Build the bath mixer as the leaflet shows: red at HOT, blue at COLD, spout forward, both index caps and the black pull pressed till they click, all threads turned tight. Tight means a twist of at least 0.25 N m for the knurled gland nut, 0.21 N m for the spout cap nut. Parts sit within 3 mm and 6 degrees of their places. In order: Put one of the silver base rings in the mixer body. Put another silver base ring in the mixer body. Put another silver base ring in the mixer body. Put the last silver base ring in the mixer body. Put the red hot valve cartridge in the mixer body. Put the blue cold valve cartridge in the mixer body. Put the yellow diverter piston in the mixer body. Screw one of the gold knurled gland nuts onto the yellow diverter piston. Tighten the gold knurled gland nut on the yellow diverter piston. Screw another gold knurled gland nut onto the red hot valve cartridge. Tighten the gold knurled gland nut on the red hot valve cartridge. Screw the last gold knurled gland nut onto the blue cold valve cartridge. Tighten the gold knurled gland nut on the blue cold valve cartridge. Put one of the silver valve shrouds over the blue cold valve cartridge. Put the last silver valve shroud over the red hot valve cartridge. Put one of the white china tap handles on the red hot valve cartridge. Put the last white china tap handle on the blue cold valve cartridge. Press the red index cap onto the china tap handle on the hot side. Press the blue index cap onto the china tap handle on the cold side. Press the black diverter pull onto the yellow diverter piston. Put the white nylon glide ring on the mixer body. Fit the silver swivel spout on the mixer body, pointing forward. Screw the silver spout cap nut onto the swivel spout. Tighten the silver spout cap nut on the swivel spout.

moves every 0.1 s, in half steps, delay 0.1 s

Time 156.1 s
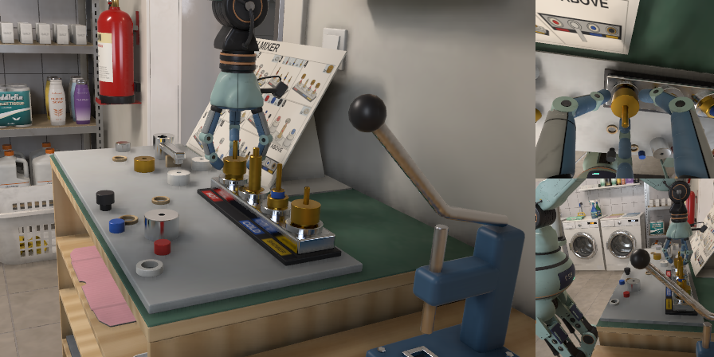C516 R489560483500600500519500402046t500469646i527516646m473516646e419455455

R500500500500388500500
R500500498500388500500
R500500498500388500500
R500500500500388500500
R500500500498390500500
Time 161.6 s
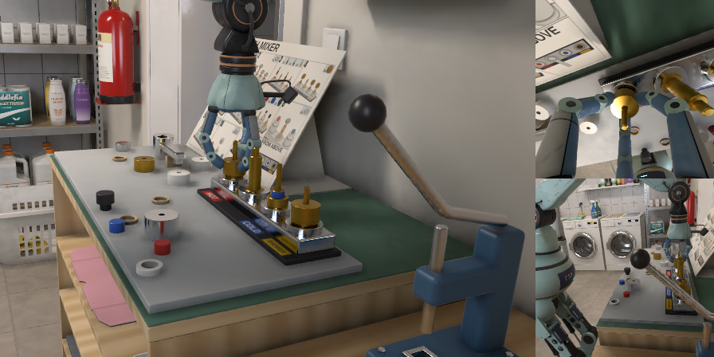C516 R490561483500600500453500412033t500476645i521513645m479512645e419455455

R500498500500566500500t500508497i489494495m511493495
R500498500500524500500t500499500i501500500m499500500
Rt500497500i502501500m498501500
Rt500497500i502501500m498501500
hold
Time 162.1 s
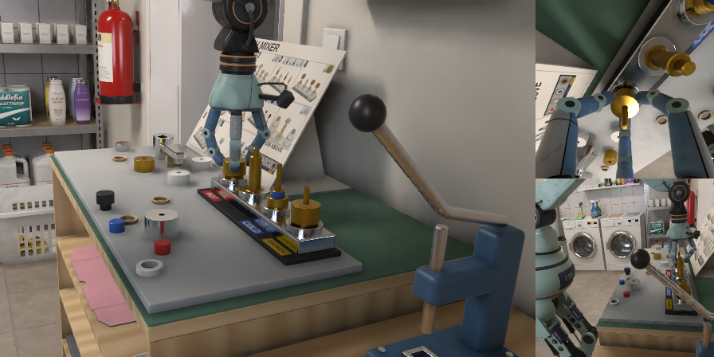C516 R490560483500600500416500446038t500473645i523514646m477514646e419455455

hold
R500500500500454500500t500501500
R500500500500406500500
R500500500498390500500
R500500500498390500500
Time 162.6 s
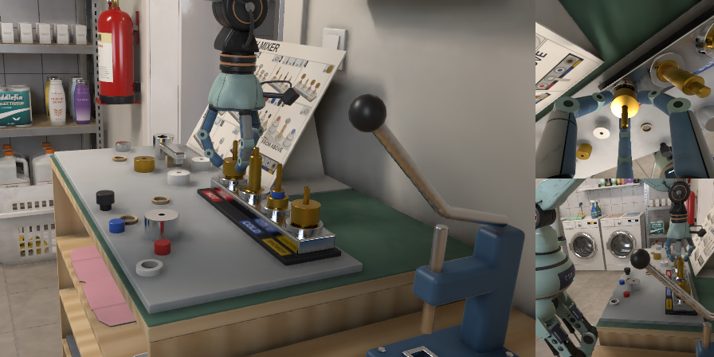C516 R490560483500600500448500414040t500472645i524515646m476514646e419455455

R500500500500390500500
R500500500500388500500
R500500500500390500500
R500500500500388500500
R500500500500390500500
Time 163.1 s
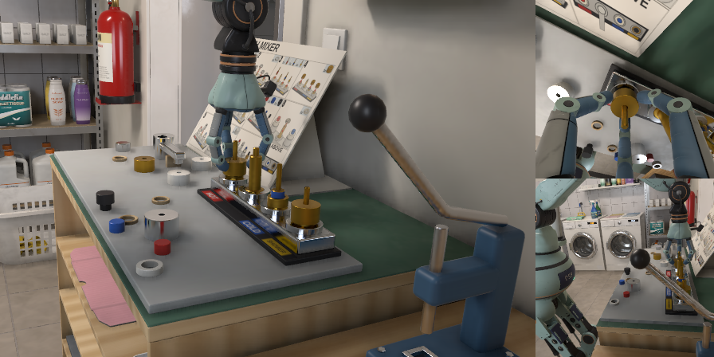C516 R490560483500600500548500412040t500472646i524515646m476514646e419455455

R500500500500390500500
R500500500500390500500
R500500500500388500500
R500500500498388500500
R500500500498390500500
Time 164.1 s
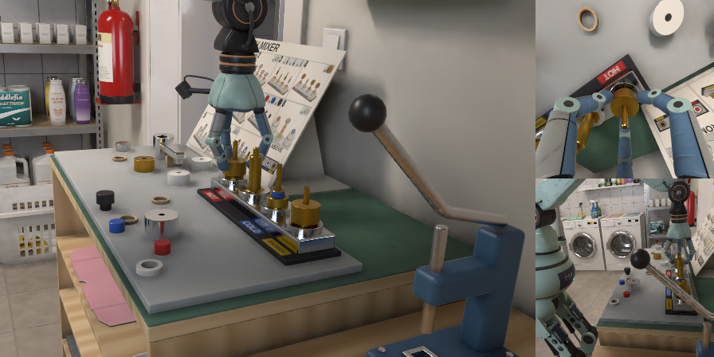C516 R489560483500600500551500586040t500472646i524515646m476514646e419455455

R500500500498390498500
R500500500498390498500
R500498500500390500500
R500500500500390500500
R500500500498390500500
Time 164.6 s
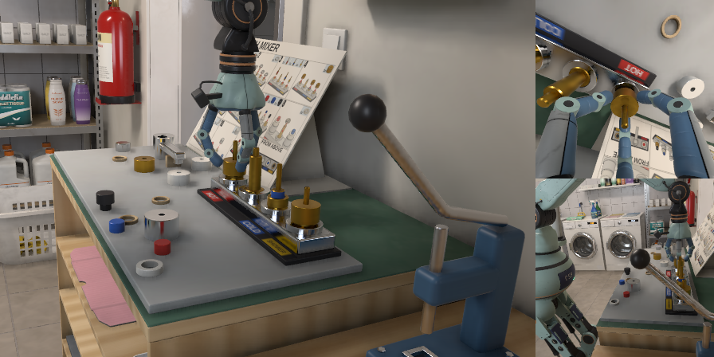C516 R490560483500600500451500587040t500472646i524515646m476514646e419455455

R500500500498388500500t500499500i501501500m499501500
R500500500500388500500t500498501i497498501m500500501
R500500500500390500500m499500501
R500500500500398500500t500498501
R500500502500436500500t500505498i493495497m507495497
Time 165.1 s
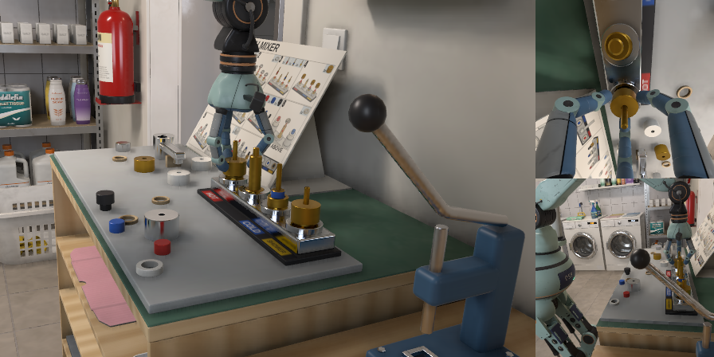C516 R489560483500600500400500501041t500471646i523514647m475515647e419455455

R500500500500478498500t500519492i478486487m523486488
Rt500530485i466479474m535480476
Rt500530484i464477471m536480473
hold
hold
hold
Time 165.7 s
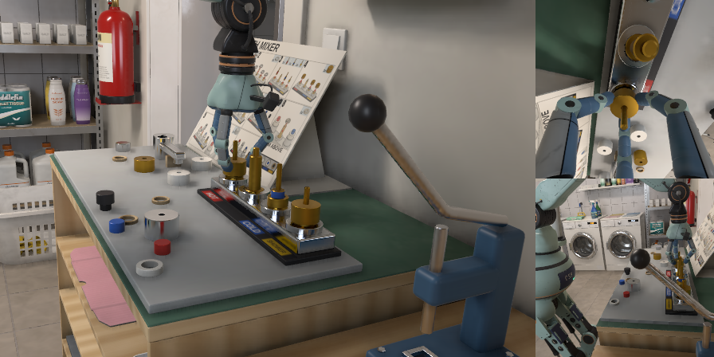C516 R489561483500600500402500482033t500475645i520513646m479512645e419455455

Rt500524488i470480478m530484480
R500496500t500520491i474483483m526486485
hold
Rt500523489i471481480m530484482
Rt500526487i467479476m533482478
Rt500521490i473482482m527486484
R500496500500508500500t500520491i474483483m526486485
R500496500500546500500
R500496500500588500500t500522490i472482482m528485483
R500496500500608500500t500525488i468481478m531483480
R502496500502612500500t500528485i465479474m534481476
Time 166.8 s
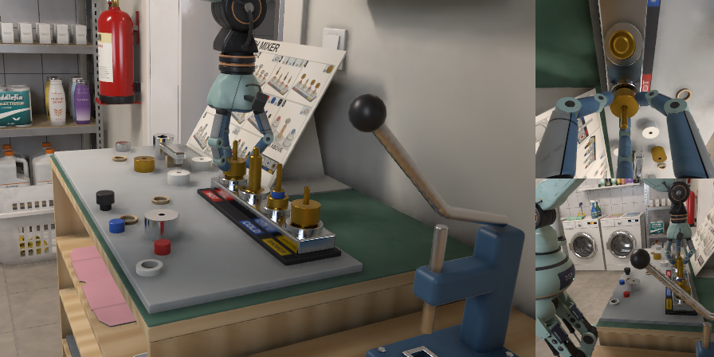C516 R489561483500600500400500506033t500475645i521513646m479512645e419455455

R500496500502612500500t500529484i463478472m535480474
R500496498500612502500i463478471
R500496498500610502500
R500496500502610500500
R500496500502610500500
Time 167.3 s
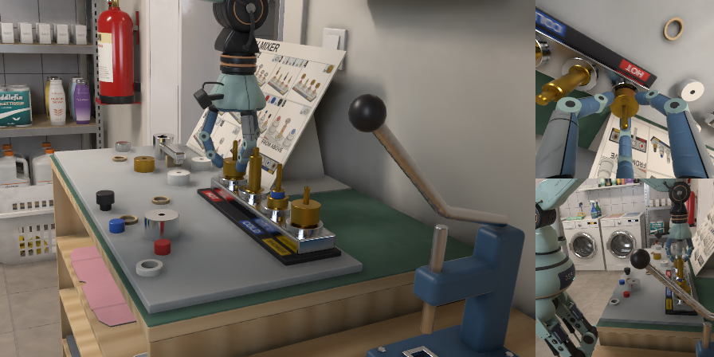C516 R490561483500600500465500594033t500475645i521513646m480513645e419455455

R500496498500612500500
R498496500500610500500
R498496500500612500500
R498496500502612500500
R498496500502610500500
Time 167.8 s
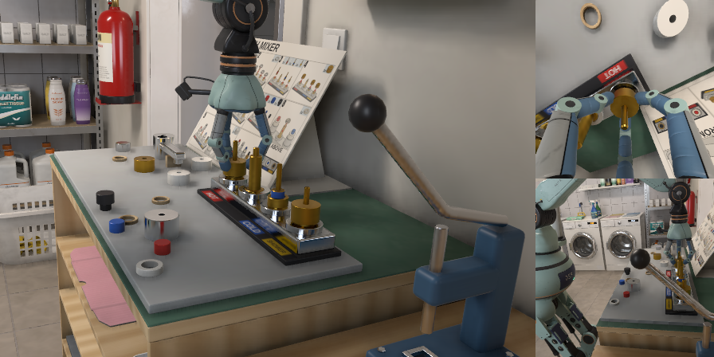C516 R490561483500600500564500577033t500475645i521513646m480513645e419455455

R498496500500612500500
R498496500500612500500i463479471m534479474
R498496500502612500500
R498494500502610500500
R500494500500612500500
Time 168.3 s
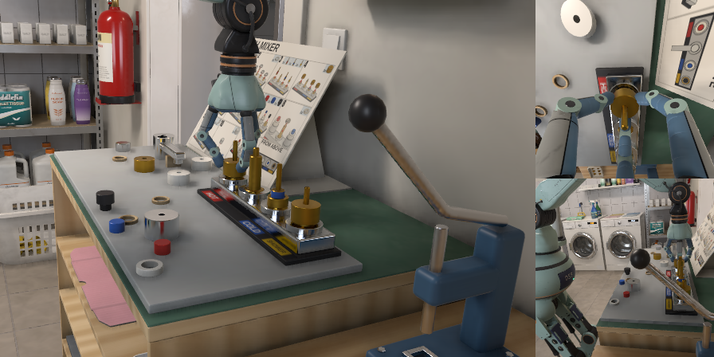C516 R490561483500600500598500483033t500475645i520513646m479513645e420455455

R500496500500612500500
R498496500500610498500
R500494500500610498500
R500494502500610500500
R500496500502612500500
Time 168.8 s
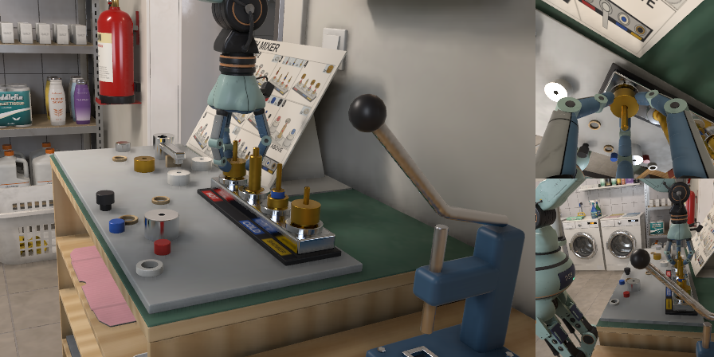C516 R489561483500600500534500406033t500475645i520513646m479513645e419455455

R500496500502612500500
R500494500500610500500
R500494500500612500500
R500494500500604500500t500522489i470484481m528484482
R500494500500564500500t500508497i489494495m510494495
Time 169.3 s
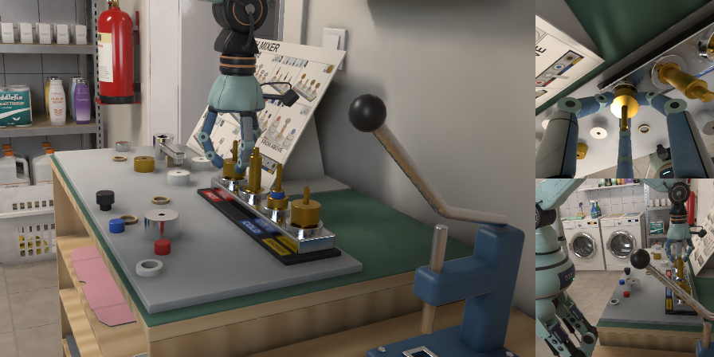C516 R489561483500600500435500424033t500475645i520513646m479513645e419455455

R500494500500524500500t500499500i501500500m499500500
R500496500t500497500i502501500m498501500
hold
hold
hold
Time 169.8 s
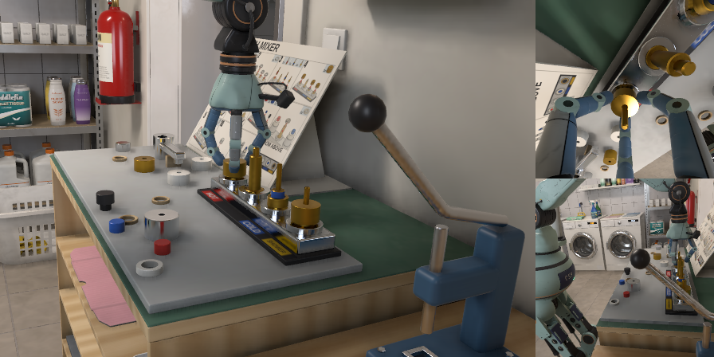C516 R490560483500600500416500446039t500472645i523515646m477514646e419455455

Rt500501500
hold
hold
R500502500
hold
R498502500
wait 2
R500500500500456500500
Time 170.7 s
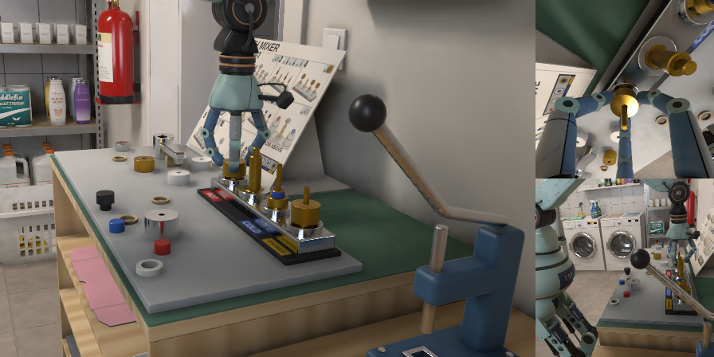C516 R489561483500600500416500445039t500473645i523515646m477514645e419455455

R500500500500412500500
R500500500500398500500
R500500500500394500500i500499500
R500500500500394498500t500501499
R500500500500396498500i500499499
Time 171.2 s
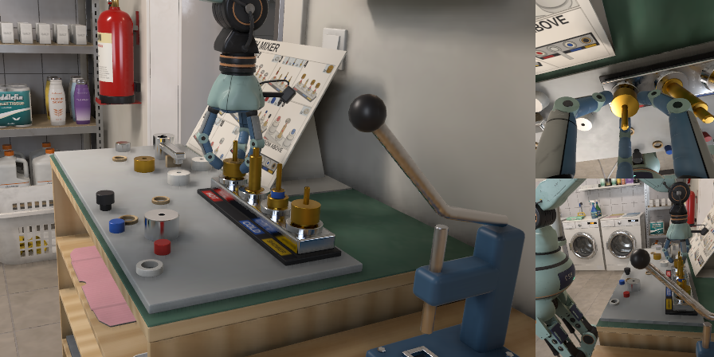C516 R489561483500600500483500402039t500472645i523515646m477514645e420455455

R500500500498394500500
R500500500498394500500t500501500
R500500500500396500500
R500498500500396500500
R500500500500398500500i499499500
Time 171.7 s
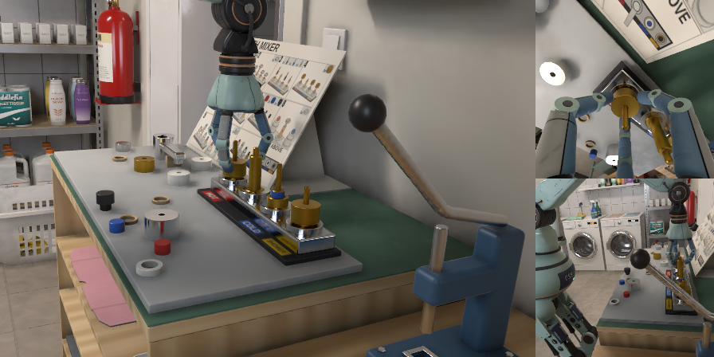C516 R489561483500600500573500432039t500473645i524515645m476514645e419455455

R500500500500396500500
R500500500500394500500
R500500500498396500500t500501500i496496499m505497499
R500500500498394500500t500514495i480487490m520488490
R500500500500400500500t500526488i467480478m533481479
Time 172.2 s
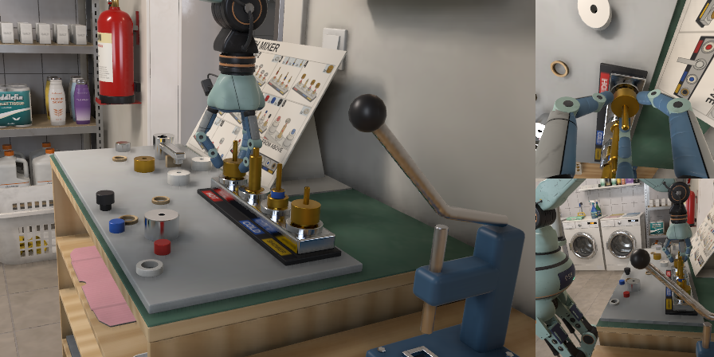C516 R489561483500600500597500524037t500473645i523514646m477513645e419455455

R500500500500438500500t500529485i465478474m536480474
hold
Rm535481475
hold
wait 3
R500498500
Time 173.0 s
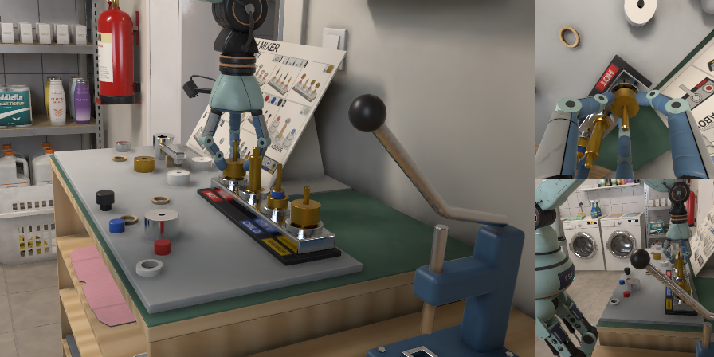C516 R489561483500600500582500557033t500476645i521513645m478512645e419455455

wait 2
R500498500500546500500
R500498500500592500500
R500498502502610500500
R500498502502612500500
R500498500500612500500
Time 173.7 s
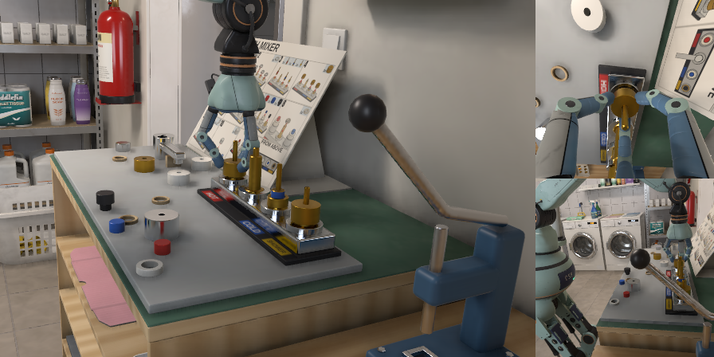C516 R489561483500600500600500496033t500476645i522512645m479512645e420455455

R500498502500612500500
R500498502500612500500
R500498500500610500500
R500498500500612498500
R500498500500602498500
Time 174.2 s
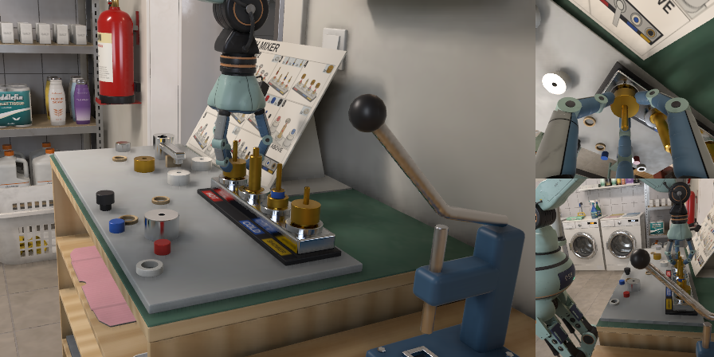C516 R489561483499600500546500411033t500476645i522512645m479512645e420455455

R500498500500564500500
R500498500500524500500
hold
Rt500528484i464481474m533480476
R500498500500504500500
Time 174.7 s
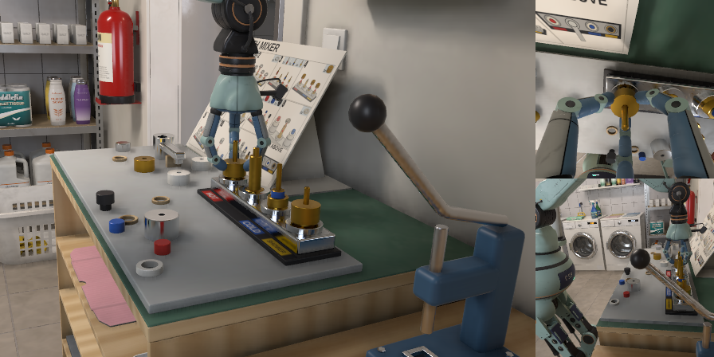C516 R489561483500600500508500400033t500476645i522512645m480513645e419455455

R500498500500522500500
R500498500500536500500
R500498500500528500500
hold
hold
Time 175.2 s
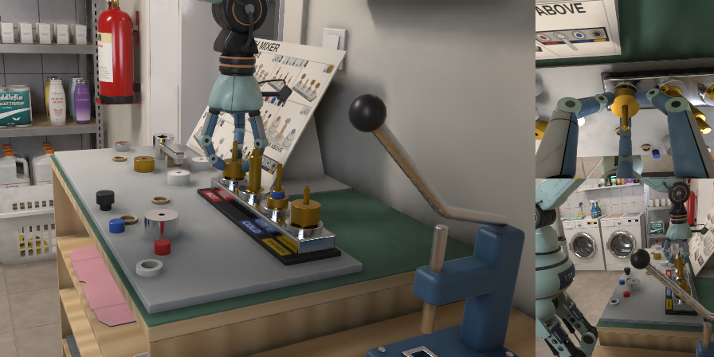C516 R489561483500600500490500401033t500476644i522512645m480513645e419455455

R500498500500522500500i463482474m532479476
R500498500500540500500
R500498500500530500500
hold
Ri462484474m531477476
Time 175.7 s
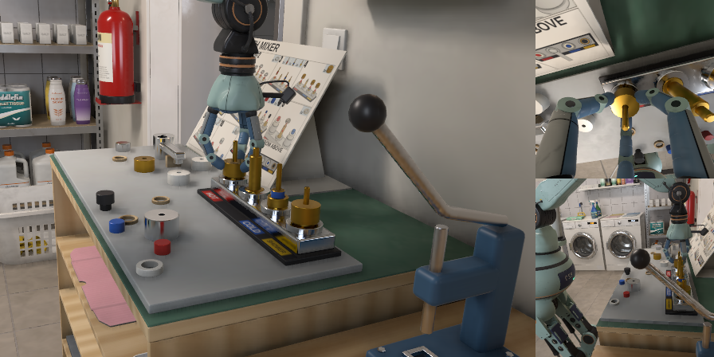C516 R489561483500600499471499404033t500476644i523511645m481514644e419455455

hold
R502498500502504500500
R502498500502520500500i461485474m530476476
R502498500500532500500
R502498500500524500500
R500498500500512500500
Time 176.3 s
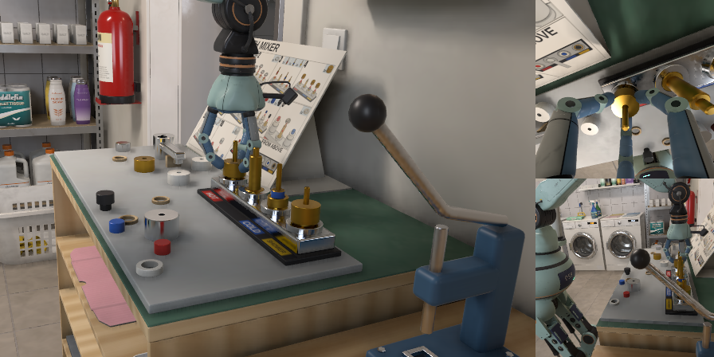C516 R489561483500600500459500409033t500476644i523511645m481514644e420455455

Ri460486473m529475476
hold
R502498498500504500500i460487473m529474476
R502498498500514500500
R500498500500522500500i460488474m529473476
R500498500500518500500
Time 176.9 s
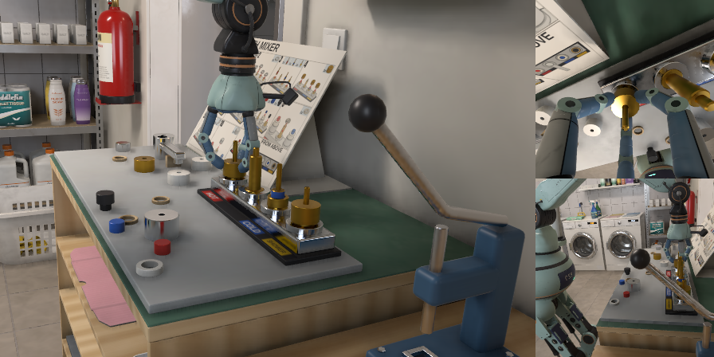C516 R489561483500600500454500411033t500476644i523511645m481514644e420455455

hold
Rt501527484i459489473m528472476
hold
R500498498500506500500
R500498498502516500500t501527484i458490473m527471476
R500498498502524500500
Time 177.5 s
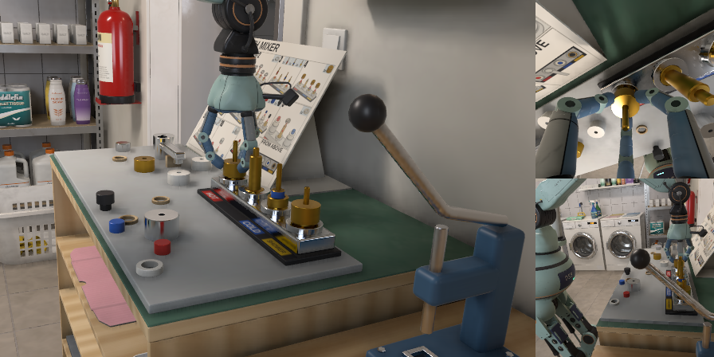C516 R489561483500600499448499415033t500476644i523510645m481514644e419455455

R500498498500520500500
hold
Rt501527484i458492473m527470476
hold
Rt501521489i465491480m524477482
Rt500508497i488497496m508492496
Rt500499500i501500500m499500500
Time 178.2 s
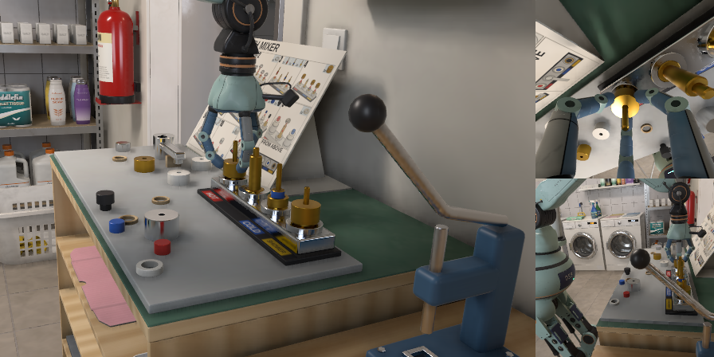C516 R489561483500600500440500420033t500476644i523510645m481515645e419455455

Rt500498500i501502500m498500500
Ri500502500m499500500
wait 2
Rt500502500
hold
Rt500502499m500499499
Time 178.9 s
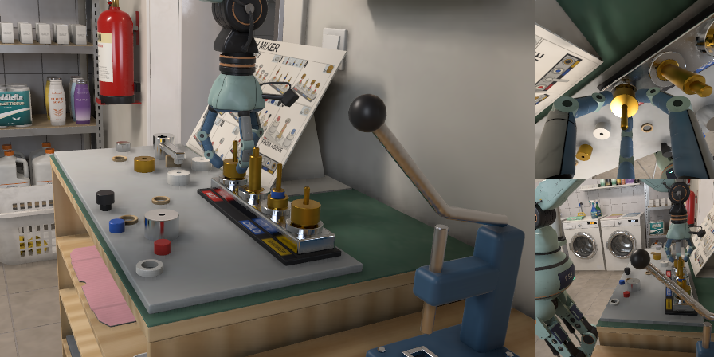C516 R489561483500600500438500421038t500473645i525511645m479516645e419455455

Rt500502499
R500496500
R500472502t500502499m501498500
R498444502500496500500t500500499i501501500m499500500
R490430506500486500500t500499500i503502500m497501501
R483432513500476500500t500496501i503503500m494502501
R481452515500470500500t500495503i503504501m494501502
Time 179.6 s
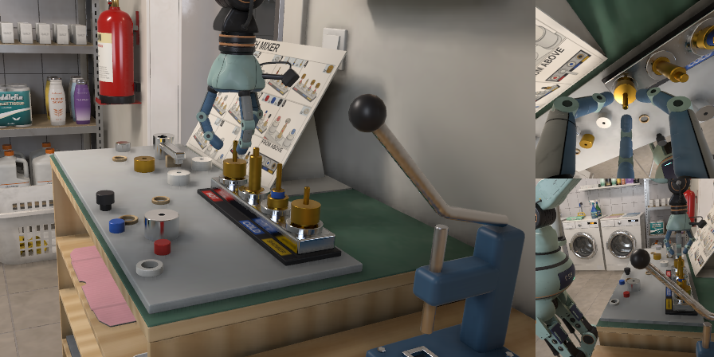C516 R489551484500600500442500419039t500473644i526512646m478516645e416450454

R481474517500466500500t500495502
R475490519500460502500m497500501
R469496523500454500500t500498500
R469502523500454500500i500501500
R471510523500454500500m499500500
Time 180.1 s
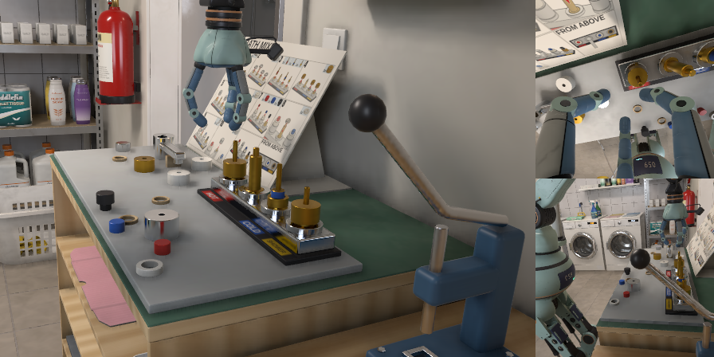C516 R482544489500600500474500403049t500468646i529516646m472517646e410445455

R461520532500438500500
R448524540498420500500
R442528544498410500500
R442528544500408500500
R440530546500406502500
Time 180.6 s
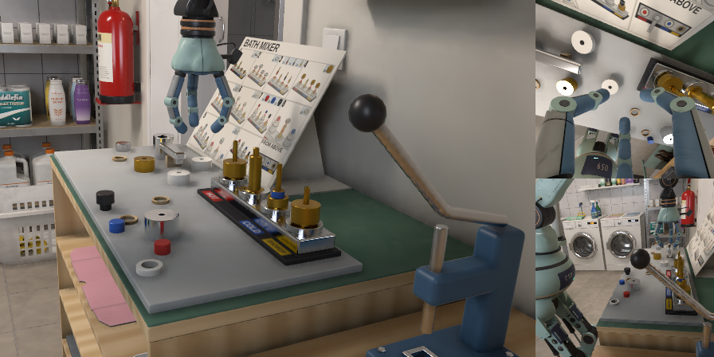C516 R470549498500600499537499407050t500467646i528517646m471516646e406442459

R440530546500406502500
R440532546500406500500
R440530546500406500500
R440530545500408500500
R442532542500412502500
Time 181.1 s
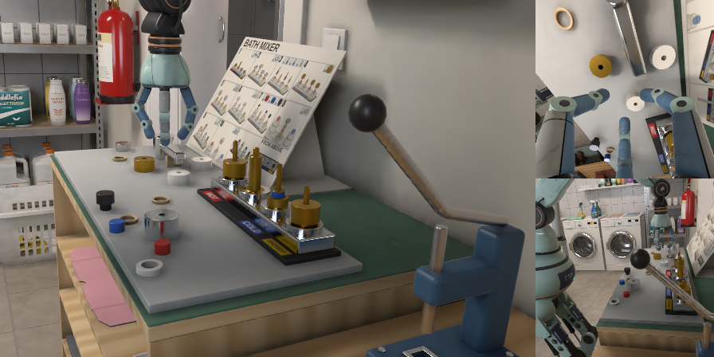C516 R454557511500600499596499471050t500467646i528517646m471516646e401442466

R455530534500430502500
R471524523502452500500
R485514513502474500500
hold
hold
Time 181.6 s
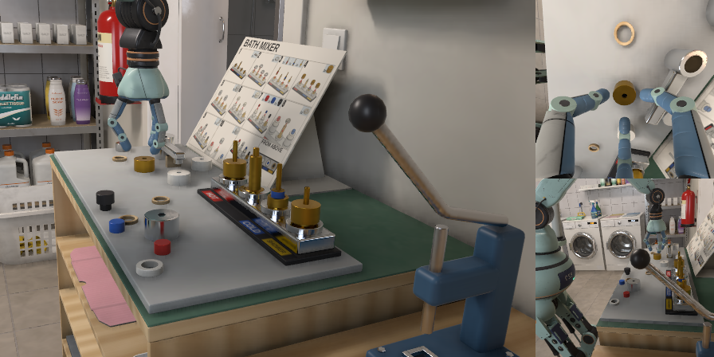C516 R443564519500600500596500527050t500467646i528517646m471516646e398444472

hold
R500516500
R500532500t500504500i496498500m504498500
R502534498
R502528498t500504500i496498500m504498500
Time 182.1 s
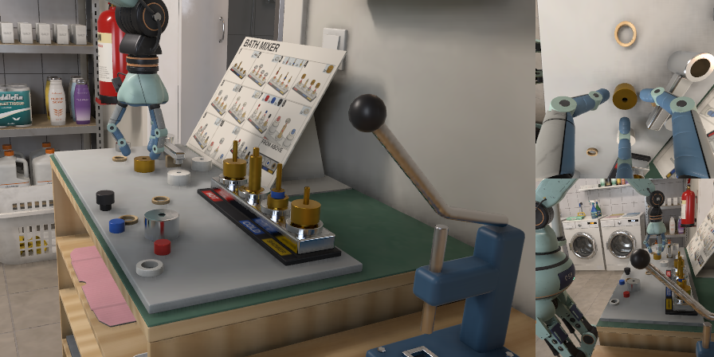C516 R443567519500600500596500527049t500468646i528516646m472516646e400446473

R500516500t500504500i496497500m504498500
Rt500504500i496497500m504498500
Rt500504500i496497500m504498500
Rt500499500i501500500m504497500
Rt500503499i495497498m504497498
